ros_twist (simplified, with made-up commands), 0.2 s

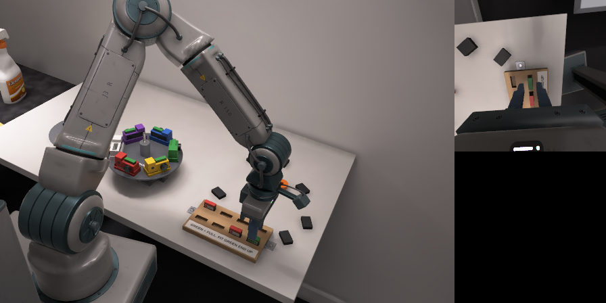R 275 -329 58, 0 0 -100, -97 23 0, 25. Camera -363 -355 759, 78 14 -61, 23 -97 8

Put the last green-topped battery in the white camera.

twist: {linear: {x: -0.002, y: -0.002, z: -0.060}, angular: {x: -0.02, y: 0.01, z: -0.02}}
gripper: {position: 0.025}
